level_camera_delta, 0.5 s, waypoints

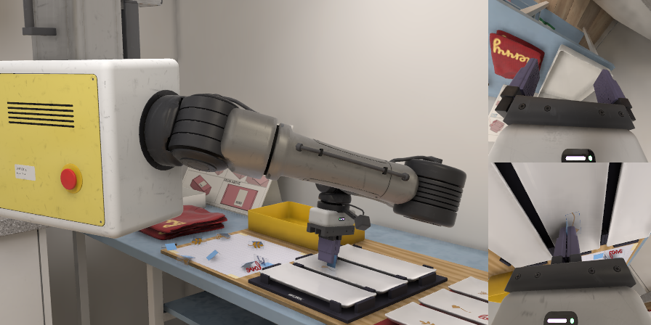R 175 429 1284, -11 99 -9, -76 -14 -63, 0. L -444 240 1647, 0 100 0, -85 0 53, 94. Base. Camera 475, 0 17 99, 100 1 0

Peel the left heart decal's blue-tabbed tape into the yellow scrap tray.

R500460555500500500500 L500500500 B500500500
